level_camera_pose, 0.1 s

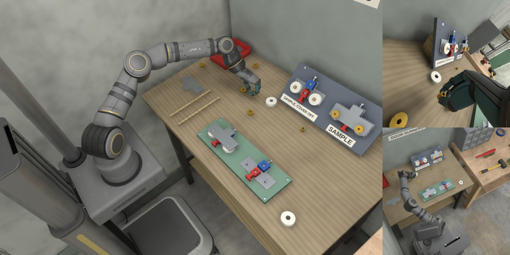R 93 833 818, 0 100 0, 77 0 -63, 1, tips 11 32 103, 18 50 105, 3 41 102. Base. Camera 891, -13 77 62, 99 17 0
R523708454500600500577500437001t500500500i500500500m500500500 B500500500

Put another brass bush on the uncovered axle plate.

R521702444500600500577500436000t504513495i499485494m500500501
